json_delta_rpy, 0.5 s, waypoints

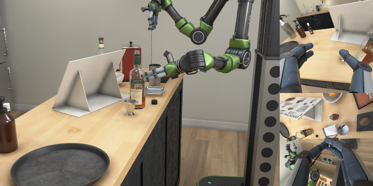R 546 -139 1285, 12 40 -91, -26 -87 -42, 0, tips 0 -4 144, 12 4 146, -12 3 146. L 524 450 1127, 94 0 -33, -9 -96 -26, 68, tips 0 43 145, 12 -42 147, -12 -42 146. Base. Camera 414 1875 1491, 10 -95 -29, -100 -10 -1

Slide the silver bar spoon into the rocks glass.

{"right": {"position": {"x": 2.7, "y": -9.9, "z": 96.8}, "rotation": {"roll": 0.7, "pitch": 0.3, "yaw": -2.1}, "thumb": {"thumb_x": 0.0, "thumb_y": 5.1, "thumb_z": -2.2}, "index": {"index_x": 0.0, "index_y": -4.3, "index_z": -2.2}, "middle": {"middle_x": 0.0, "middle_y": -5.2, "middle_z": -2.4}}, "left": {"position": {"x": 0.1, "y": 0.0, "z": -0.1}, "thumb": {"thumb_x": 0.0, "thumb_y": 0.3, "thumb_z": 0.0}, "index": {"index_x": 0.0, "index_y": -1.2, "index_z": 0.0}, "middle": {"middle_x": 0.0, "middle_y": 0.4, "middle_z": -0.1}}}
